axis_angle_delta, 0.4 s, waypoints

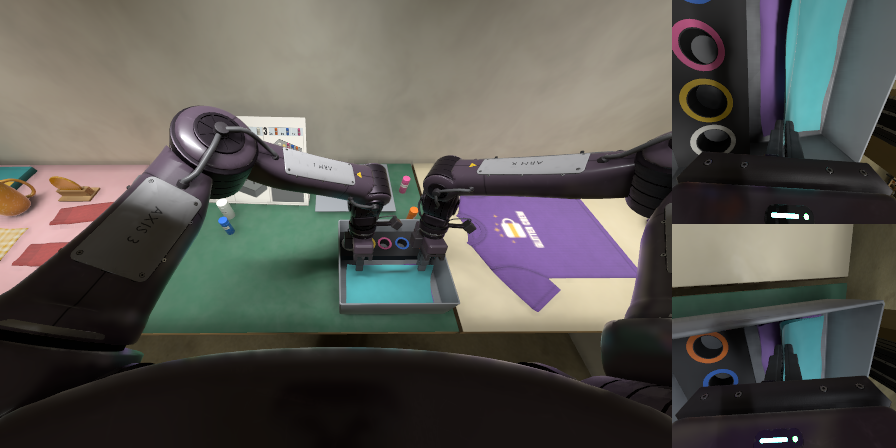R 400 -248 60, -35 0 -94, -94 0 35, 3. L 401 -69 59, -35 0 -94, -94 0 35, 3. Base. Head 0 55. Camera 129 -3 661, 57 0 -82, 0 -100 0

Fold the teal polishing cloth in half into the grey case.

right position: 1.1 -0.1 -1.9; rotation: 0.99 -0.15 0.07 0.1; gripper: 2.2
left position: 1.2 0.1 -1.9; gripper: 2.2
